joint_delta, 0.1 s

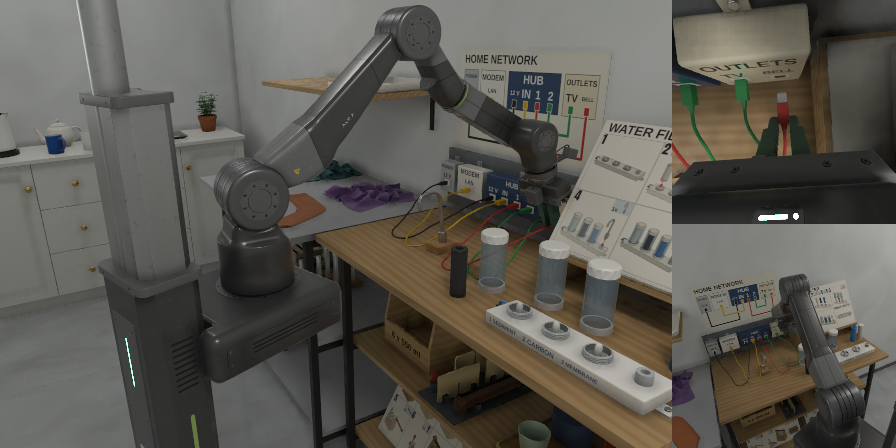R joints 20 58 62 2 40 -4, 700 -302 912, 33 -10 -94, -29 -96 0, 14. Torso joints 494. Base. Camera -503 -806 1344, 66 68 -33, 71 -71 -3

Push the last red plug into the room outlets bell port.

R501506493501502499486 B500500500
